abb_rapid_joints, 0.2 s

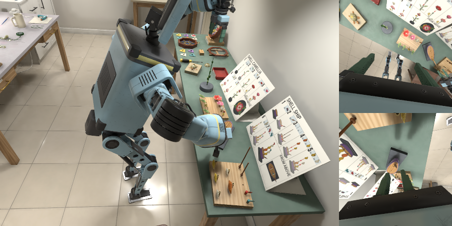R joints 53 121 -58 136 137 -16 92, 344 -388 144, 50 44 -75, -85 40 -33, 29. L joints 144 15 -80 69 -69 115 -119, 504 81 443, 0 0 -100, 0 -100 0, 110. Torso joints 416. Base. Camera -170 -936 890, 30 69 -66, 94 -33 8
T_ROB_R: MoveAbsJ [52.6,120.8,-58.4,136.3,136.9,-16.4,92.1], vmax, fine, tool0;
T_ROB_R: g_MoveTo 29.0;
T_ROB_L: MoveAbsJ [144.3,14.8,-80.0,68.7,-68.5,114.8,-118.6], vmax, fine, tool0;
T_ROB_L: g_MoveTo 110.0;
Set_torso [416.3];
Set_base [0.0,0.0,0.0];

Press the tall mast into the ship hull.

T_ROB_R: MoveAbsJ [48.7,127.4,-47.6,133.1,137.7,-28.8,96.4], vmax, fine, tool0;
